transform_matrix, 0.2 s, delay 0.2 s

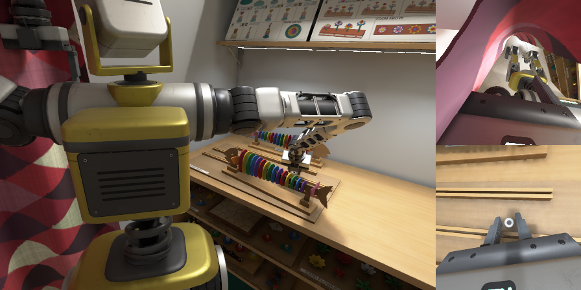R 377 -603 26, 47 -34 -82, -59 -81 0, 30. L 186 212 433, 0 0 -100, 0 -100 0, 110. Base. Camera -441 -54 520, 90 -21 -38, -21 -98 3
right matrix: 0.660 -0.589 0.466 0.377 -0.483 -0.808 -0.337 -0.603 0.575 -0.002 -0.818 0.026; gripper: 0.030
left matrix: 1.000 0.002 0.001 0.186 0.002 -1.000 0.000 0.212 0.001 0.000 -1.000 0.433; gripper: 0.110
base: 0.000 0.000 0.000

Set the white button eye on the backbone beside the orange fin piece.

right matrix: 0.661 -0.589 0.465 0.377 -0.483 -0.808 -0.338 -0.603 0.575 -0.002 -0.818 0.026; gripper: 0.000
